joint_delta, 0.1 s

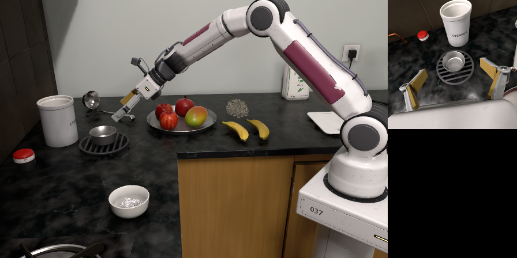R joints 81 42 81 -115 -26 -84, 256 -746 138, 50 -57 -65, -75 -66 0, 144. Camera 942 208 582, -69 -60 -41, -66 75 0

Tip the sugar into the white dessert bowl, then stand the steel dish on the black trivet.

done
